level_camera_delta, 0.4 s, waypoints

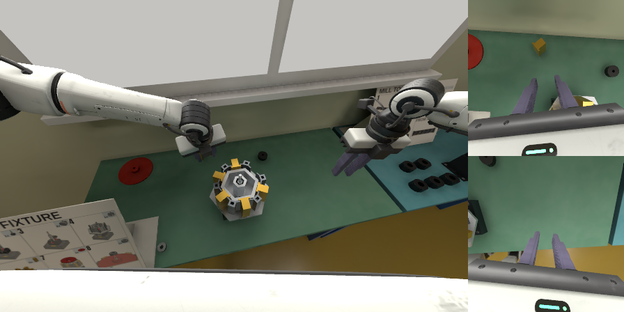R 351 428 272, 0 100 0, 100 0 -1, 31. L -102 452 355, -8 93 35, 92 -6 38, 42. Base. Head 1 52. Camera 605, 0 79 62, 100 0 0

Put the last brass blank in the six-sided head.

R500500500502499500500 L467528555517565497500 B500500500
